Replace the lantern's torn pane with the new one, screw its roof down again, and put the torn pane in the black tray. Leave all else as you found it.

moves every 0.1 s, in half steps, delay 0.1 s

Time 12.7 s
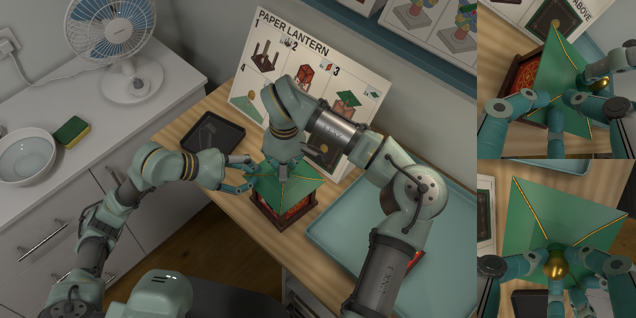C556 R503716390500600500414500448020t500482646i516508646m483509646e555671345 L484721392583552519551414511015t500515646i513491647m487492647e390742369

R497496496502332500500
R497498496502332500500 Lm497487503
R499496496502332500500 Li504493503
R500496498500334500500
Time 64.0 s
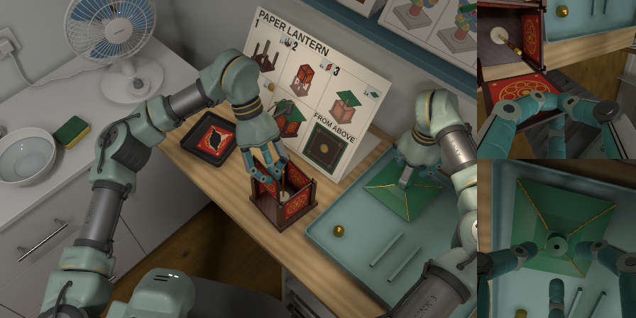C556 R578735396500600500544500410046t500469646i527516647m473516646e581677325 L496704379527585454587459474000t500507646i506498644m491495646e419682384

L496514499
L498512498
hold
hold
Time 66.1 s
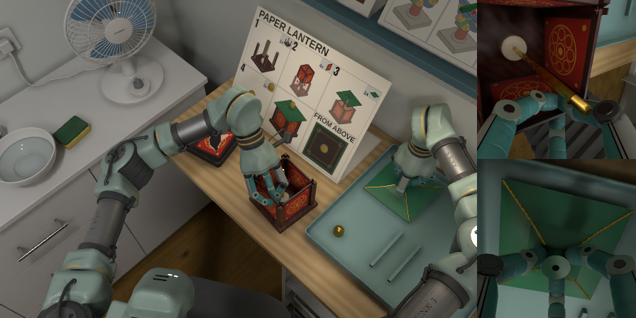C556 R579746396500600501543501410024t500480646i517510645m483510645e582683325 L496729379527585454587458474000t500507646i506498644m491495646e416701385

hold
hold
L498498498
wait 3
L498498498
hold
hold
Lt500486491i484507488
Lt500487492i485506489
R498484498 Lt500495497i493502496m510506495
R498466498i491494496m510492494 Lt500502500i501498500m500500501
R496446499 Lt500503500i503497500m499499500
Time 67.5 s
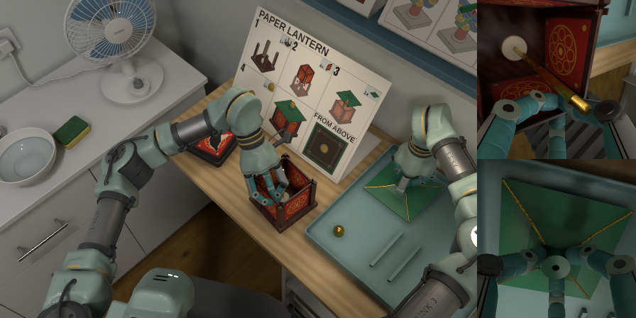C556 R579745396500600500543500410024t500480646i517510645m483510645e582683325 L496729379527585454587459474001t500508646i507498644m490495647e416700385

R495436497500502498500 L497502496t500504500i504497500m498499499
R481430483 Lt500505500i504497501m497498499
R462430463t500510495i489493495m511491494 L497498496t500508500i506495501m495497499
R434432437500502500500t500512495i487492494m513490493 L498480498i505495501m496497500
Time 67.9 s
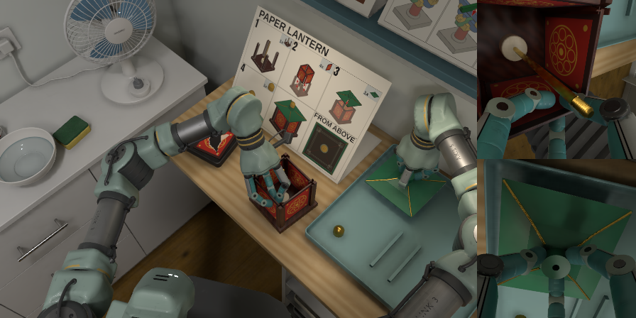C556 R578736395500600500543500410024t500480646i517510645m483510645e582678324 L496730379527585454587459474010t500513646i511495645m487493646e416701385

R413434414500504500500t500514493i486491492m515489491 L497456496t500502501i503497502m500499501
R401430401i485491492m516489491 L494434499502498498500t500498500i499500500m503501499
R398422396498504500500 L488424502502494498500t500492497i492504496m510506495
R400410399 L469434511509482491500t500487494i484509491m516509490
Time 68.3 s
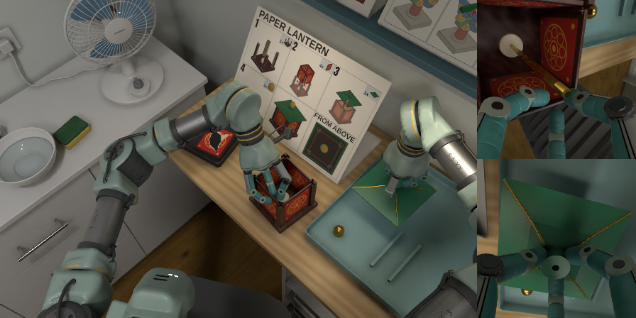C556 R565726383501600501541501409023t500480645i516510645m482510645e586673316 L496724379527585455587458474015t500516646i514492646m487492646e416698385

R404400407498504502500 L446452520516466482500t500499500i500501500m501501500
R398398424 L423470529524452472500t500498499i497502499m503502499
R387404448498504502500 L412482533527442466500t500505502i505497503m495497503e359576486
R376422482498504500500 L406486536527440462500t500498499i497502499m503501499
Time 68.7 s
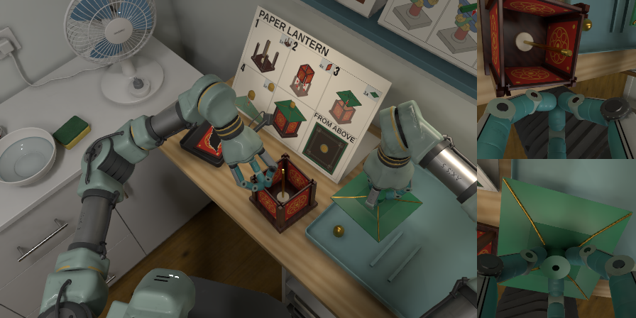C556 R550712369500600501540501408023t500480645i516510645m482510645e588665310 L489717383542585468587452486001t500510644i508496643m493497643e406697386

R371444517498504500500 L406490538525440460500t500504503i505497504m494496504
R369466545 L410492537523444460500i504497503
R372480563500504500500 L416492534521446461500
R371488571 L427492527517454465500
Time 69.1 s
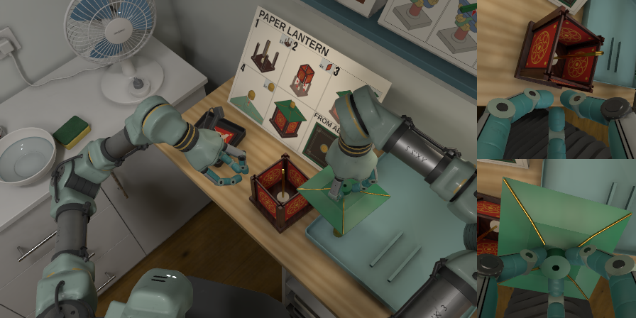C556 R531703372500600500538500407023t500480645i516510645m482510645e579658319 L475715390565576497576436505011t500514646i512493646m488493646e384710381

R373490575500504500500 L442492521514464470500t500501500
R377494572 L461494512509476480500
R385498569500502502500
R409510554502502502500 L492498501
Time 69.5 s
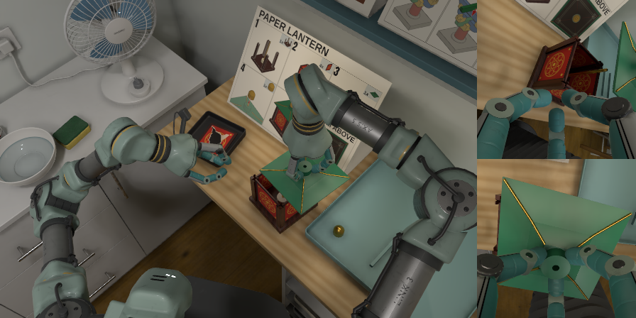C556 R511702384501600499536499407023t500480645i516510645m482510645e563656334 L467714394574565516564424514013t500515646i513493646m487493647e370719374

R442526535
R474530514
Ri486490492m517489490
hold
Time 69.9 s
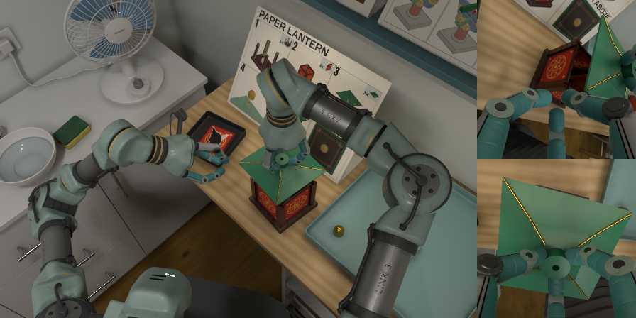C556 R502706390500600500535500406023t500480645i516510645m482510645e552657341 L466714394575564517563423514013t500515646i513493646m487493647e369720373

hold
hold
R502498498
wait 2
R506498497 L506498497
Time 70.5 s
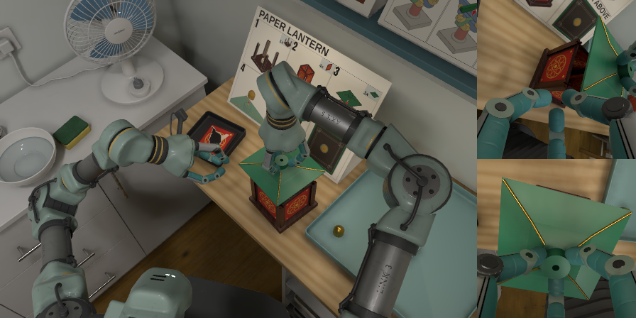C556 R502707390500600500535500407023t500480645i516509645m483510645e553658342 L466714394575564517563423514013t500515646i513493646m487493647e369720373

R506498497
L506498497
hold
R501498496
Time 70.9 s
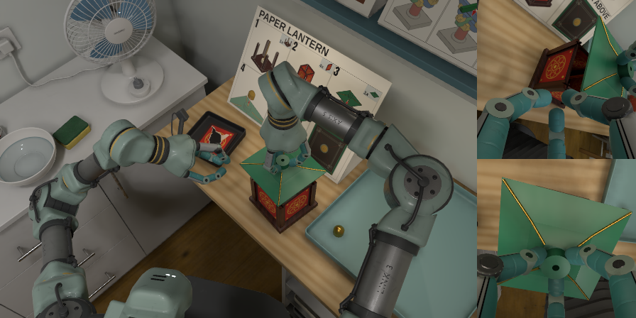C556 R502707390500600500535500406023t500480645i516509645m483510645e553659342 L467714394575564517563423514013t500515646i513493646m487493647e369720373

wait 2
R502498498
R502500498500500498500
R503504495499498496500
R501508496
R501512496
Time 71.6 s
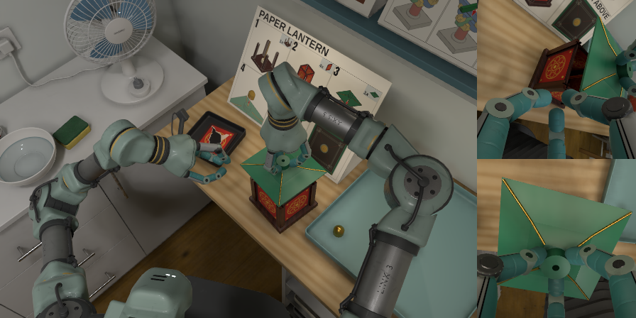C556 R503707390501600500536500407023t500480645i516509645m483510645e553659342 L467714394575564517563423514013t500515646i513493646m487493647e369720373

R499514496t499514493i487490493
R502514498
R502512498
R502512498e499520508
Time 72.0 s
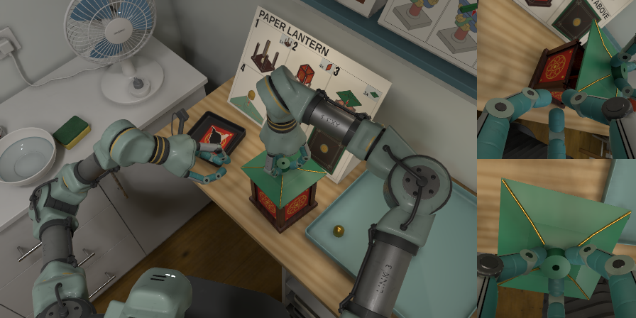C556 R503710389502600500536499407023t500480645i517509646m483510645e553660342 L467714394575564517563423514013t500515646i513493646m487493647e369720373

R501512496
R499514496
R502514498500500500500
R500514498
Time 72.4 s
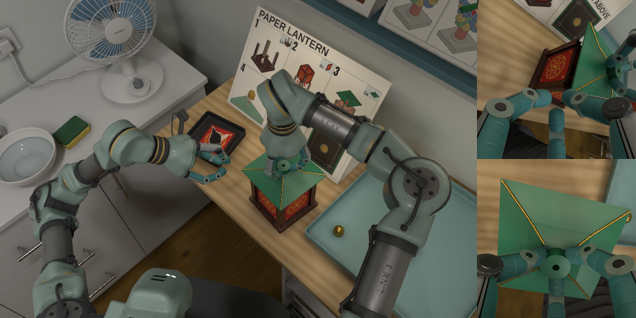C556 R503712389502600500536499407023t500480645i517509646m483510645e554662343 L467715394575564517563423514013t500515646i513493646m487493647e369720373

R502512498
R502510498
R502508498
R500506498
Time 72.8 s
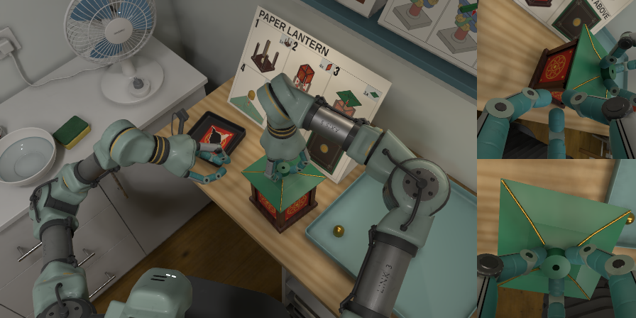C556 R503714390502600500536499407023t500480645i517509646m483510645e554664343 L467714394575564517563423514013t500515646i513493646m487493647e369720373

hold
R499502496
R499500494
R501500494
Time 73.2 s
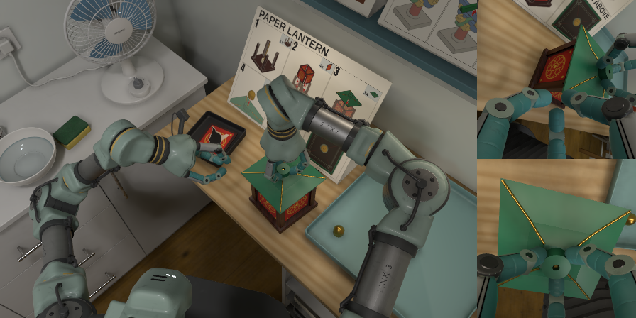C556 R503716390502600500536499407023t500480645i517509646m483510645e554665343 L467714394575564517563423514013t500515646i513493646m487493647e369720373

R503500495t499515493i486491493m515488491
R503504495
R504508497
R502510498
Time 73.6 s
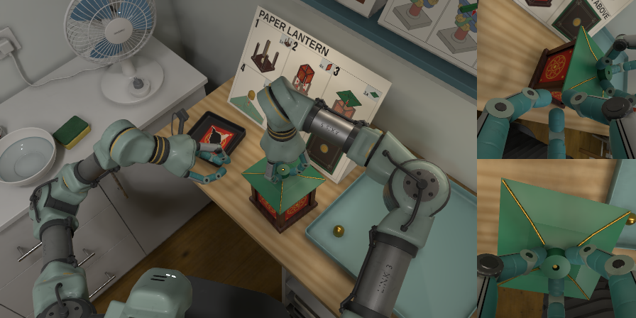C556 R503716389502600500536499407023t500480645i517509646m483509645e554665343 L467714394575564517563423514013t500515646i513493646m487493647e369720373

R502512498
R502512498
R500512498
hold
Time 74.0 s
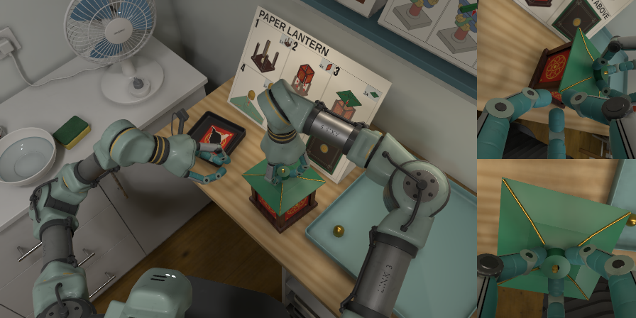C556 R503718389502600500536499407023t500480645i517509646m483509645e555666344 L467714394575564517563423514013t500515646i513493646m487493647e369720373

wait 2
Rt500510496i491494496m511492495
R502498498t500502499i498499499m503498499
R502496498t500499500i501500500m499500500
R502492498t500498500i502501500m498501500
R502472498500492500500t500497500i503502500m497501500
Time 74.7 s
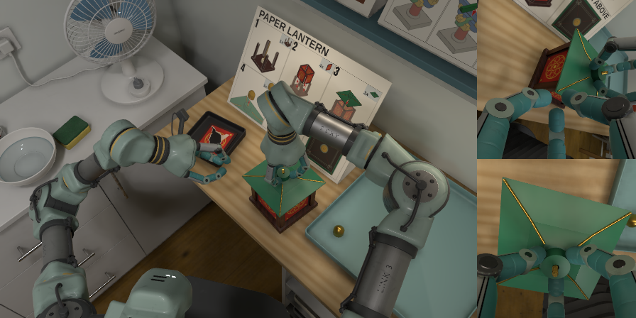C556 R503719389502600500536499407026t500478646i517510646m482510646e555667344 L467714394575564517563423514013t500515646i513493646m487493647e369720373

R501450496500486500500t500497500i503502500m497501500
R509432491500476500500
R521432481500468502500i503502500m498501500 L505496495500500498500
R555462460500460502500t500498500i503502500m498502500 L529500492501500492500
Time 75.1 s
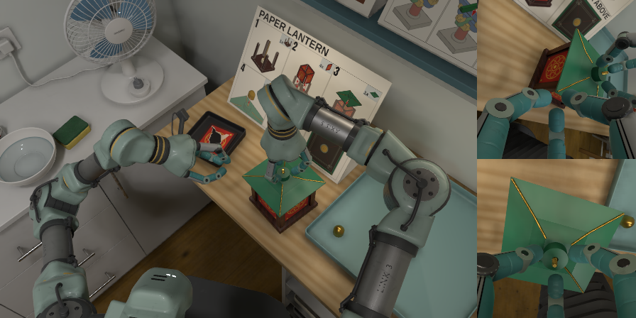C556 R503714389502600500542499409033t500475646i521512646m478511646e554663343 L467715394575564517563423514013t500515646i513493646m487493647e369720373

R588500439500452502500m498502501 L559504487504500485500
R612540423498448502500t500498501i502501501 L583510484505502479500e563560501
R617568418498446502500 L592516483505502477500
R606594424498446502500 L575520487503500481500
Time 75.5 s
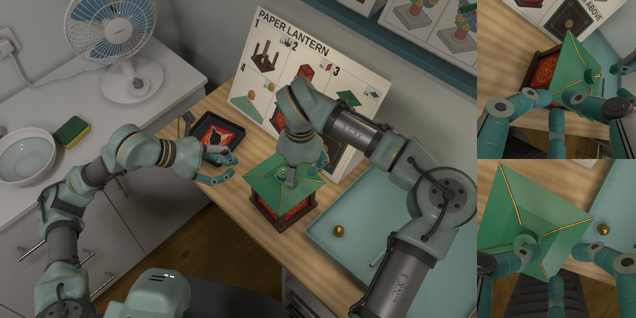C556 R513711382501600500562500421038t500473646i523514646m476513646e565661335 L473715393578560517558420513013t500515646i513493646m487493647e374724373

R589610434500446500500 L549526491
R571614445500452500500 L528530496
R556608455500456500500 L514530498502500498500
R541588466500466500500 L508522499
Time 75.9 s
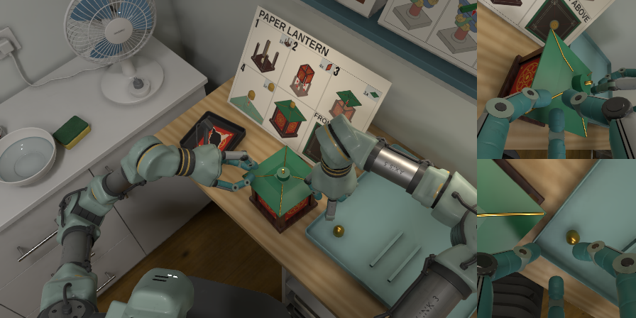C556 R529727372500600500581500442039t500472647i524514647m476513647e580670324 L483719392583553518552415512013t500515646i513493646m487493647e381732372

R531566475498474500500
R518538483
R509518491500492500500
hold
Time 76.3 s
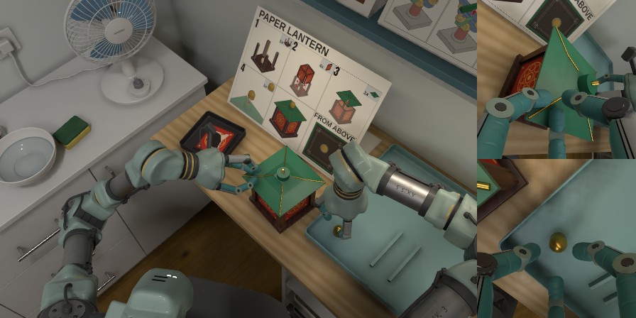C556 R535739367500600500590500456039t500472647i524514647m476513647e585677319 L484722392583553518551415511013t500515646i513493646m487494647e382734371

R500500498
Lm499498500
hold
Lm499497500
hold
R496496499 L498498500
Lm499497501
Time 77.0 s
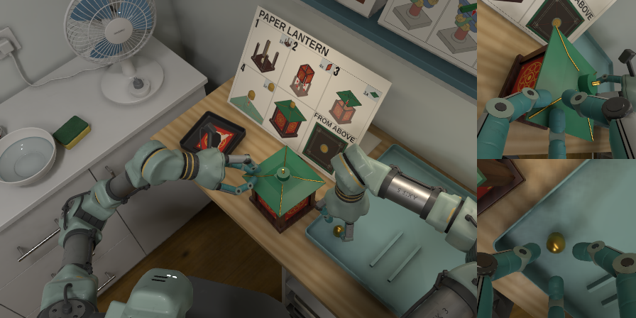C556 R535740367500600500590500457039t500472647i524514647m476513647e586678318 L484722392583553518551415511013t500515646i513493646m487493646e382734371

R496496499
hold
L498498498m500497501
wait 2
L498500498m501496501
L498504498
L498508498
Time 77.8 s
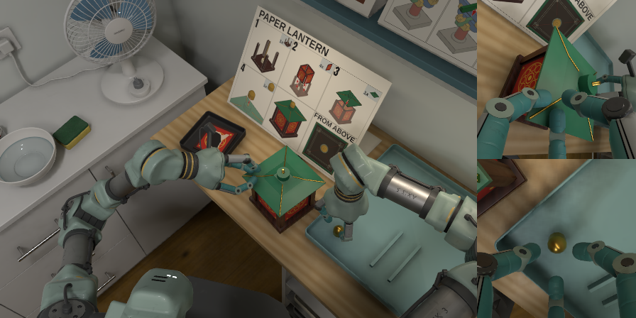C556 R535740367500600500590500457039t500472647i524514647m476513647e586678319 L484722392583553518551415511014t500515646i513493646m486493646e381734371

L500510498
L500512500m500494502
L500510500
Lm500492502
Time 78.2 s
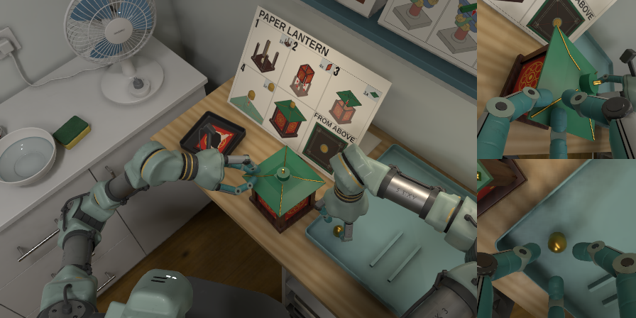C556 R535740367500600500590500457039t500472647i524514647m476513647e586678319 L484722392583552518551415511012t500515646i513494646m487496646e381735371

Li500497501m500490502
Li500496501
Li500495501m500489502
R498500500t500501500i499499500m501500500 Lm500488502
R498514500t500505499i494497498m506497498 L502508500i500494501m500487502
R498532502t500502500i498499500m501500500 Lm500486502
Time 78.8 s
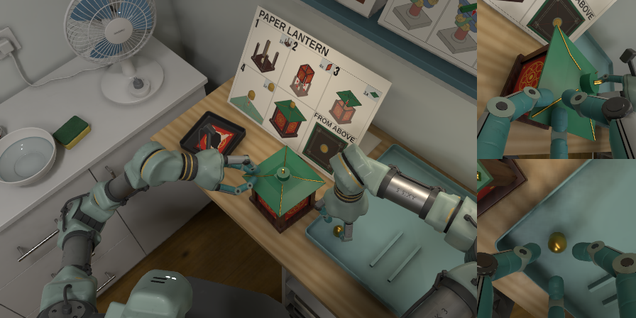C556 R534740367500600500590500457038t500473647i524514647m476513647e586678319 L484723392583552518551415511012t500515646i513495646m487496646e381735370

R500546502 Li501494502m500486503
R500552502 Li501494502m500485503
R500546500t500499500 Li501493502
R500538500t500503500i497498500m503498500 Lm500484503
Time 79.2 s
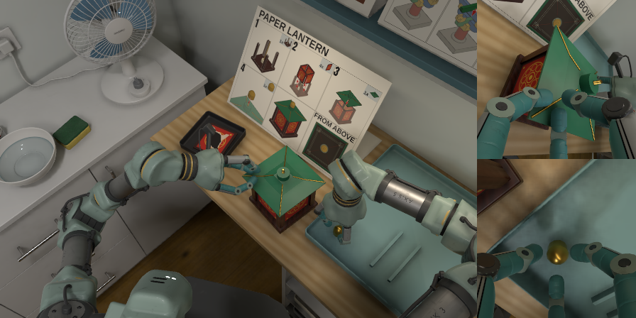C556 R534747367500600500590500457035t500475647i522513647m477513647e586681320 L484722392583552518551415511012t500515646i513494646m487496646e381735371

R500524498t500505500i495497500m509495500 Lm500484503
Rt500505500m509495500 L500508500i501493502m500483503
Rt500505500i495497500m505497500
Rt500505500i499500500m500500499 L500508500m500483502
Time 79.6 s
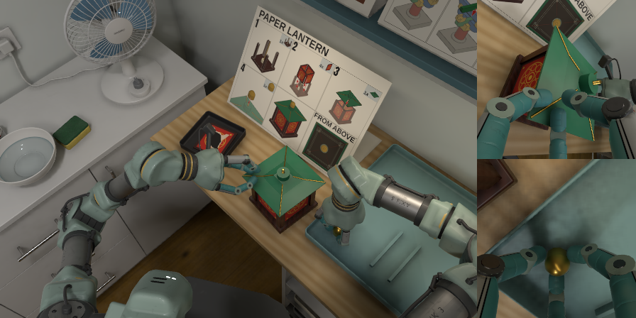C556 R535751367500600500590500457024t500479647i518510647m484509647e586684320 L484722392584552518551414511013t500515646i513493647m487495646e381735371

Rt500502499i496498498m505498498 Li501493501m500483502
Rt500506497i490494495m511494495 L500508500m500482502
Rt500508495i487492493m514492493
R498496500m513493494
R498476500500490500500i487494494 Lm500482502
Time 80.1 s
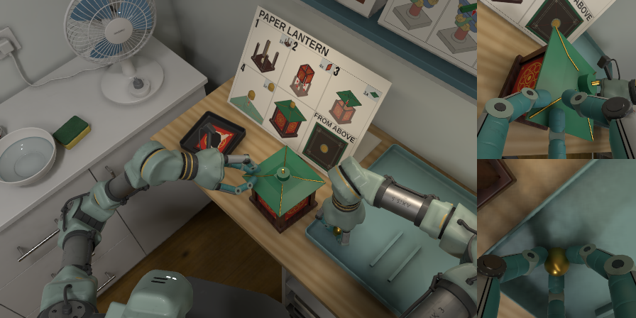C556 R535751367500600500590500457021t500481646i517509646m485508646e586684320 L484722392584552518551414511014t500515646i513492646m487493646e381735371

R498450500500476500500t500509497 L500508498
R500418500500460500500
R502396498500450500500m513493493 Li502495502
R503370495500436500500t500510495i486492493m515492492
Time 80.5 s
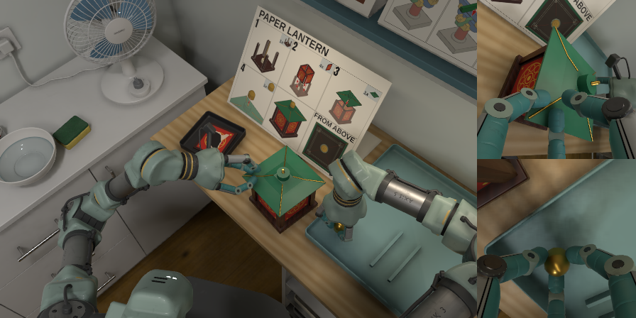C556 R535744367500600500595500469021t500481646i517510646m485509647e586681320 L484722392584552518551414511014t500515646i513491647m487493646e381735371

R505348493500424500500t500511495i484491492m516491491 L498508500
R498332498500410500500t500512494i483491491m517491490
R483330509500398500500 Li501496501m499483502
R452360529498392500500
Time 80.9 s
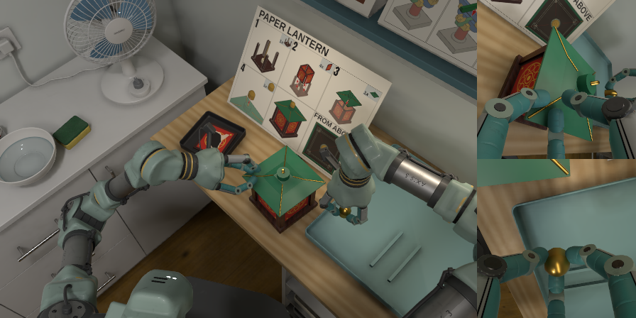C556 R535721367500600500600500509020t500482646i517510646m485508646e584667316 L484721392584552518551414511014t500515646i513491647m488492646e381735371

R419398552498390500500 Li501497501m498484503
R393448570500398498500 L498508500
R380482580500408500500 Li501498501
R378504580500418500500
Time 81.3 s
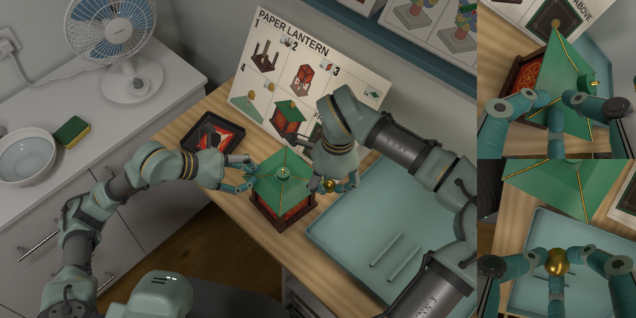C556 R524706375500600500579500561020t500482646i517510646m485509646e574653322 L484721392584552518551415511014t500515646i513491647m487492647e381734371

R384514577500428500500
R400514565502440500500 Li501499500
R422512550502454500500
R452506531502470502500 L500506498
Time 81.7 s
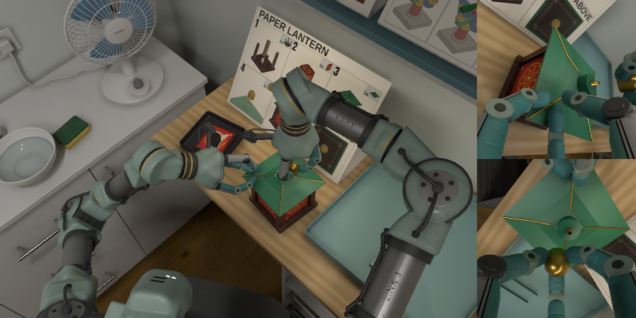C556 R506708387500600499550500586020t500482646i517510646m485509646e557652336 L484721392584552518551414511015t500515646i513491647m487492647e381734371

hold
R493500505 Li501500501m499484502
L500508498
R500498498 Li500501500
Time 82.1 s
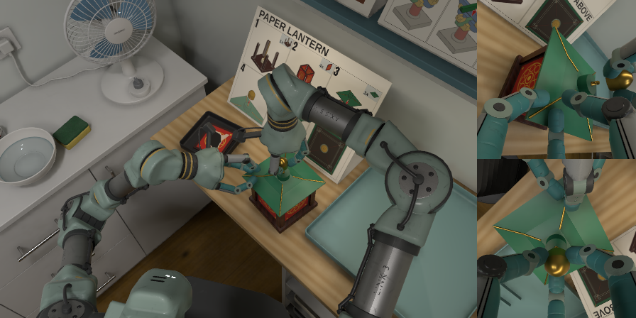C556 R502709390500600500542500591020t500482646i517510646m485509646e551652339 L484721392583552518551415511015t500515646i514491647m487492647e381734371

Li500501500m498485502
hold
Li499501499
R502498498
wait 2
R502500498 L500508498
R502504498500500498500 Lm497484503
R503508495
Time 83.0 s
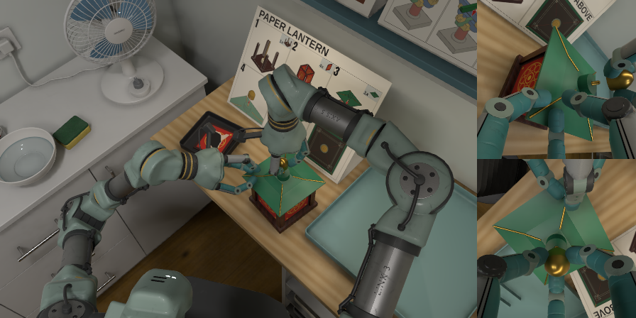C556 R502709390500600500542500591020t500482646i517510646m485509646e552652339 L484722392584552518551415511014t500515646i513492646m487493646e381734371

R503512495
R502514498
R502514498
R500514500
